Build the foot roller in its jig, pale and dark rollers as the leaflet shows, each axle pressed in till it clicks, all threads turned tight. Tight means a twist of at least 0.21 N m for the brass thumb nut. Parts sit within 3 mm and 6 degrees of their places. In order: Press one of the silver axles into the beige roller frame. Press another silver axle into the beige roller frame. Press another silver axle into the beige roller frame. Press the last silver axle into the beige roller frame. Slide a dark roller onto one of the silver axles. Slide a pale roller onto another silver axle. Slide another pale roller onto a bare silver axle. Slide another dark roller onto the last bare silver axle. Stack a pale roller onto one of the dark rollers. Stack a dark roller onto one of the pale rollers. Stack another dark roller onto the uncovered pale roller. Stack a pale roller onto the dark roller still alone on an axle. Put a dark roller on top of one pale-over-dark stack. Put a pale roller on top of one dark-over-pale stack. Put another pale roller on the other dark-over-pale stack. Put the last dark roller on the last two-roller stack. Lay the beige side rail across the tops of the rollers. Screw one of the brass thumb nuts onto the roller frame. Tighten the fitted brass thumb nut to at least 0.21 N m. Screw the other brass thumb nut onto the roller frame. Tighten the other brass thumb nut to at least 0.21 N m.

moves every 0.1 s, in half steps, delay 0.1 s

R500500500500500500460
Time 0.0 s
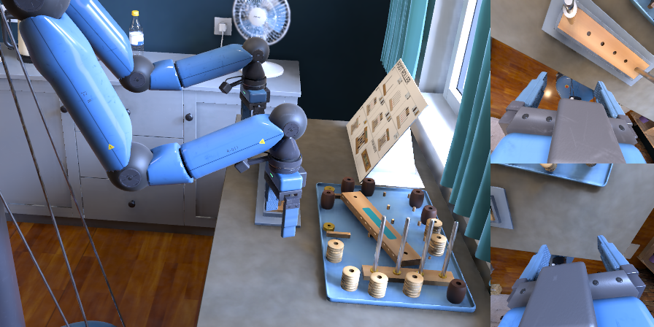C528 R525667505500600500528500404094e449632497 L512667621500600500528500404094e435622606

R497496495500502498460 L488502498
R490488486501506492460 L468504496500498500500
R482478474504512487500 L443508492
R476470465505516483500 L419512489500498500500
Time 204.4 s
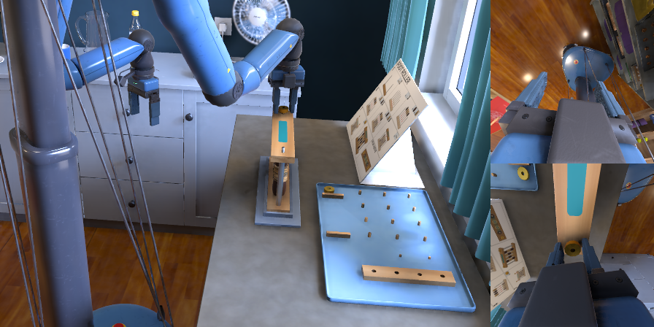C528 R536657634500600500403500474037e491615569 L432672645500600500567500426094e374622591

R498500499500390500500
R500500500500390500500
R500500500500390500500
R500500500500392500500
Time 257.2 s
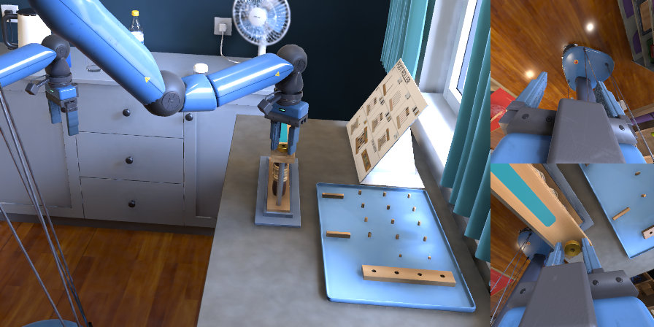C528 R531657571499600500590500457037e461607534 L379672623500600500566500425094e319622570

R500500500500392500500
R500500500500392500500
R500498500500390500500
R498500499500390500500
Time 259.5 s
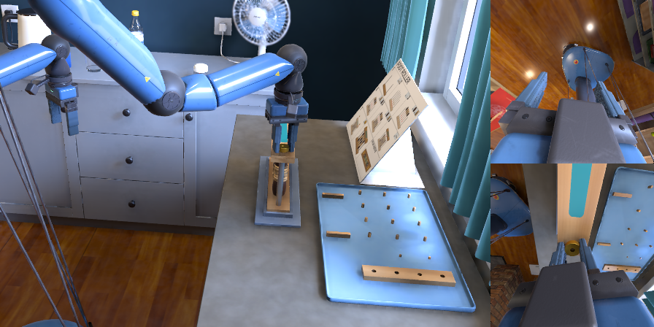C528 R531657571499600500599501511028e461607534 L379672623500600500566500425094e319622570

R500500500500608500500
R500500500500610500500
R500500500498610499500
R498500499498610499500
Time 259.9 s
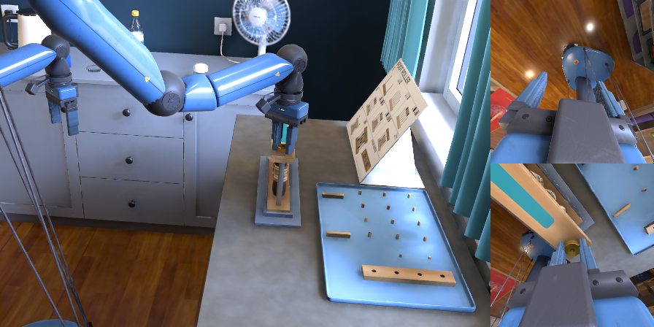C528 R531657571500600500575500434028e461607534 L379672623500600500566500425094e319622570

R500500500500610500500
R500500500500610500500
R498500499500610500500
R500500500500608500500
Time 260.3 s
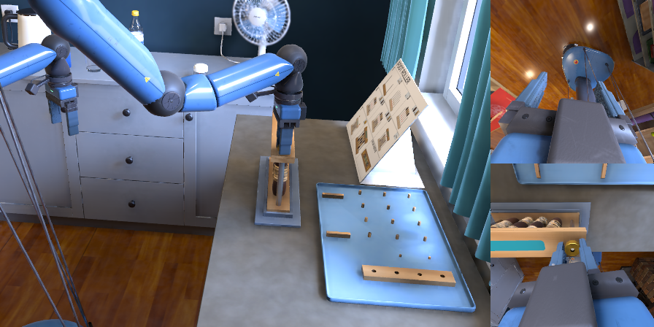C528 R531657571500600500501500400028e461607534 L379672623500600500566500425094e319622570

R500500500500610500500
R500500500500610500500
R500500500500610500500
R500500500500610500500
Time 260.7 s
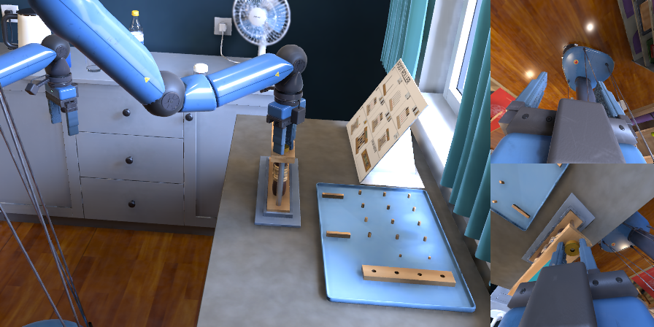C528 R531657571500600500427500432028e461607534 L379672623500600500566500425094e319622570

R500500500499610502500
R500500500499610502500
R498500499500608500500
R500500500500610500500
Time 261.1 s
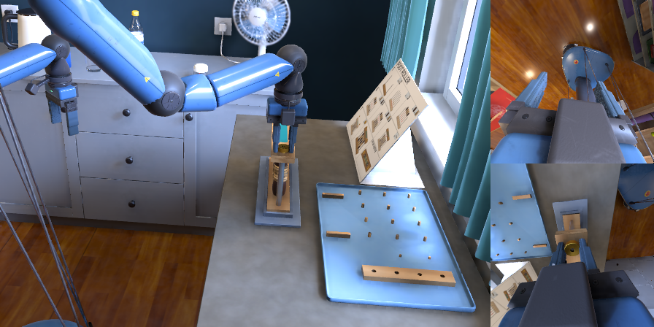C528 R531657571500600500400500509028e461607534 L379672623500600500566500425094e319622570

R500500500500610500500
R500500500498602499510
R500500500500564500509
R500500500500514500500
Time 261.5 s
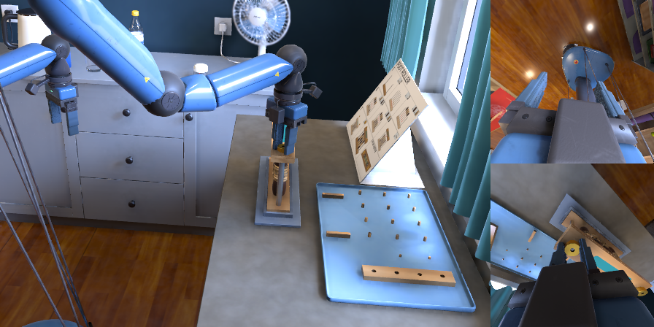C528 R531657571500600500434500575028e461607534 L379672623500600500566500425094e319622570

R500500500500460500500
R500500500500418500500
R498498499500402500500
R498498499500398500500
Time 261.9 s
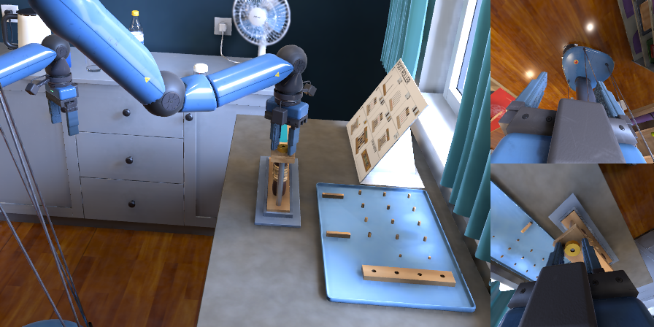C528 R531657571500600500411500546037e461607534 L379672623500600500566500425094e319622570

R500500500500398500500
R500500500500398500500
R500500500500400500500
R500500500500400500500
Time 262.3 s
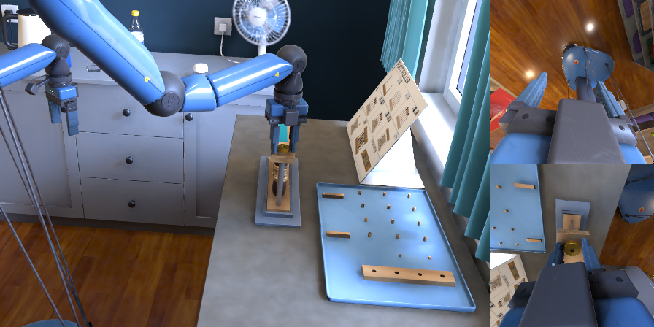C528 R531657571500600500405500470037e461607534 L379672623500600500566500425094e319622570

R500500500500398500500
R500498500500398500500
R500498500500400500500
R500500500500400500500
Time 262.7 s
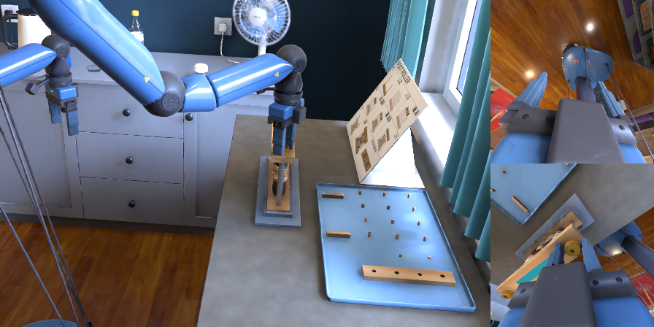C528 R531657571500600500452500412037e461607534 L379672623500600500566500425094e319622570

R500500500500398500500
R498500499499398502500
R498500499499398502500
R500498500500398500500
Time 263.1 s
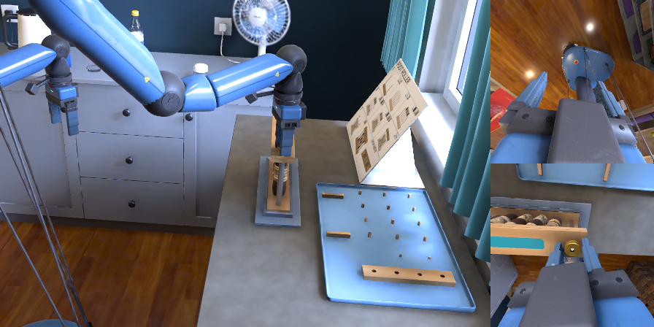C528 R531657571500600499527500404037e461607534 L379672623500600500566500425094e319622570

R500498500502398501500
R500500500500400500500
R500500500500400500500
R500500500500398500500
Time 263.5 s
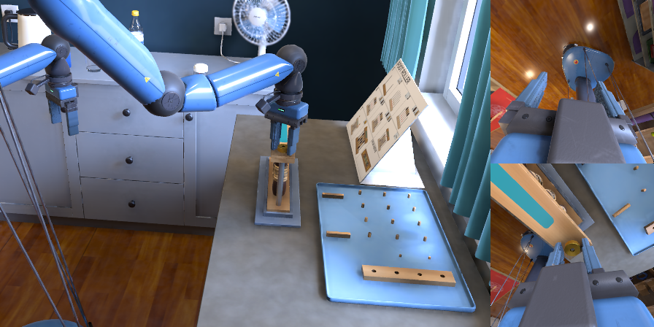C528 R531657571500600500587500451037e461607534 L379672623500600500566500425094e319622570

R500498500500398500500
R500498500500400500500
R500500500500400500500
R500500500500406500483
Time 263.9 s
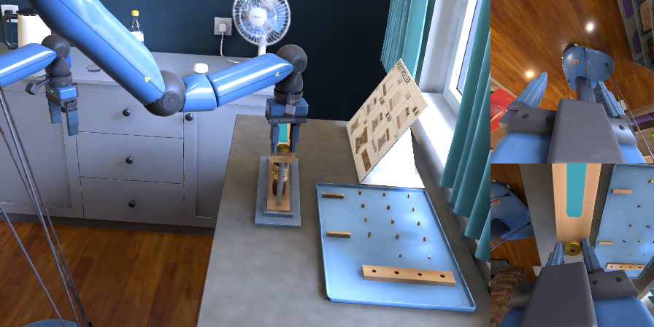C528 R531657571500600500597500525037e461607534 L379672623500600500566500425094e319622570

R498500499500442500500
R498500499500480500500
hold
hold
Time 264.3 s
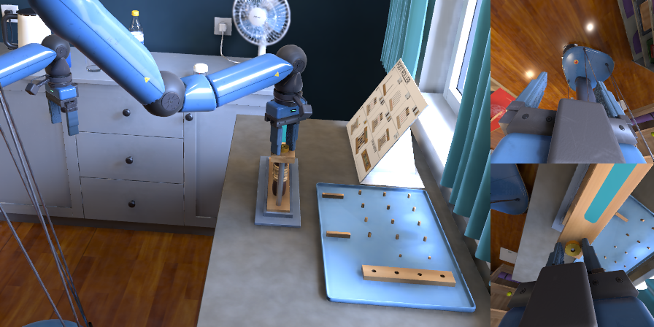C528 R531657571500600500582500558031e461607534 L379672623500600500566500425094e319622570

hold
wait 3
R500498500500546500500
R500498500500592500500
R500500500500608500500
